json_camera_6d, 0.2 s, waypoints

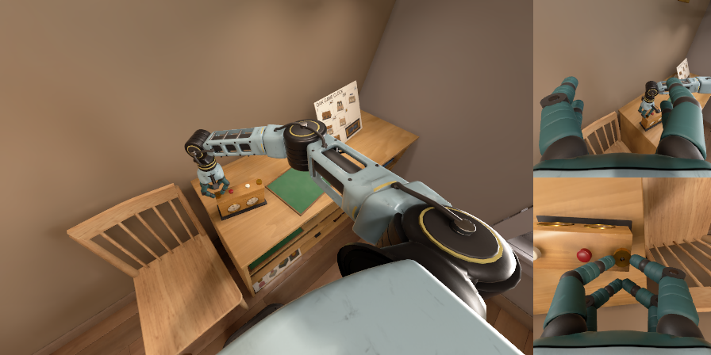R -194 49 684, 0 66 75, -89 34 -30, 17, tips 18 -16 130, 19 17 131, -19 6 127, -19 -5 127. L -374 -23 171, 7 -65 76, 100 6 -4, 112, tips 19 66 131, 19 -66 131, -19 -66 131, -19 66 131. Base. Head -33 48. Camera 675, 0 -66 -75
{"right": {"position": [-0.194, 0.049, 0.684], "rotation": [0.452, 0.674, -0.585, -0.892, 0.339, -0.300], "gripper": 0.017, "thumb": [0.018, -0.016, 0.130], "index": [0.019, 0.017, 0.131], "middle": [-0.019, 0.006, 0.127], "ring": [-0.019, -0.005, 0.127]}, "left": {"position": [-0.374, -0.023, 0.171], "rotation": [0.019, -0.761, -0.649, 0.997, 0.060, -0.041], "gripper": 0.112, "thumb": [0.019, 0.066, 0.131], "index": [0.019, -0.066, 0.131], "middle": [-0.019, -0.066, 0.131], "ring": [-0.019, 0.066, 0.131]}, "base": [0.000, 0.000, 0.000], "head": [-0.584, 0.845]}

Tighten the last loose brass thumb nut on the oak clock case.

{"right": {"position": [-0.193, 0.050, 0.683], "rotation": [0.459, 0.669, -0.584, -0.888, 0.346, -0.302], "gripper": 0.028, "thumb": [0.018, -0.022, 0.130], "index": [0.019, 0.022, 0.131], "middle": [-0.019, 0.011, 0.127], "ring": [-0.019, -0.011, 0.127]}, "left": {"position": [-0.374, -0.023, 0.171], "rotation": [0.020, -0.760, -0.649, 0.997, 0.060, -0.040], "gripper": 0.112, "thumb": [0.019, 0.066, 0.131], "index": [0.019, -0.066, 0.131], "middle": [-0.019, -0.066, 0.131], "ring": [-0.019, 0.066, 0.131]}, "base": [0.000, 0.000, 0.000], "head": [-0.580, 0.841]}
